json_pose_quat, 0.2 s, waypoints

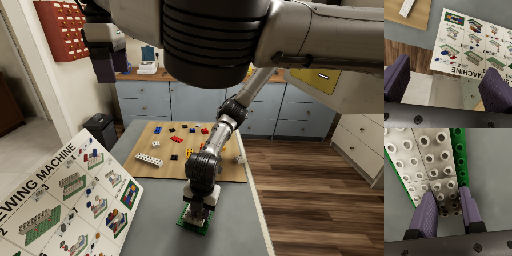R 399 151 44, 0 -1 -100, -91 41 0, 32. L 614 49 442, 0 0 -100, 0 100 0, 94. Base. Camera 437 516 549, -3 -86 -50, -100 3 0
{"right": {"position": [0.399, 0.151, 0.044], "rotation": [0.002, 0.542, -0.840, 0.004], "gripper": 0.032}, "left": {"position": [0.614, 0.049, 0.442], "rotation": [0.000, 0.000, -1.000, 0.000], "gripper": 0.094}, "base": [0.000, 0.000, 0.000]}

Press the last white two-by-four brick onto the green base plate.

{"right": {"position": [0.400, 0.150, 0.047], "gripper": 0.013}}
